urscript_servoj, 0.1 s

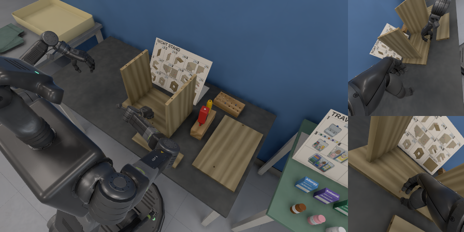R joints 49 -4 -91 72 11 -71 84, 426 146 47, 3 2 -100, 99 12 3, 16, tips 15 32 124, 24 63 125, 6 62 126, -10 40 66, -22 39 59. L joints -15 69 29 93 99 -80 -53, 353 509 273, 0 0 -100, -70 72 0, 50, tips 15 -14 125, 21 -79 126, 4 -79 126, -13 -80 122, -28 -82 109. Torso joints 357. Base. Camera 20 -410 1050, 44 36 -83, 64 -77 0
servoj([0.8562, -0.0775, -1.5912, 1.2565, 0.1872, -1.2392, 1.4627]) # right
rq_move(213) # right
set_thumb([0.015, 0.032, 0.124]) # right
set_index([0.024, 0.063, 0.125]) # right
set_middle([0.006, 0.062, 0.126]) # right
set_ring([-0.010, 0.040, 0.066]) # right
set_little([-0.022, 0.039, 0.059]) # right
servoj([-0.2619, 1.2079, 0.5060, 1.6151, 1.7349, -1.3922, -0.9223]) # left
rq_move(122) # left
set_thumb([0.015, -0.014, 0.125]) # left
set_index([0.021, -0.079, 0.126]) # left
set_middle([0.004, -0.079, 0.126]) # left
set_ring([-0.013, -0.080, 0.122]) # left
set_little([-0.028, -0.082, 0.109]) # left
set_torso([0.357])
set_base([0.000, 0.000, 0.0000])

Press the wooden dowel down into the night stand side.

servoj([0.8623, -0.0808, -1.5816, 1.2584, 0.2213, -1.2654, 1.4376]) # right
rq_move(217) # right
set_index([0.023, 0.059, 0.125]) # right
servoj([-0.2616, 1.2092, 0.5064, 1.6157, 1.7355, -1.3928, -0.9208]) # left
set_little([-0.027, -0.082, 0.109]) # left
set_base([0.000, 0.000, 0.0001])
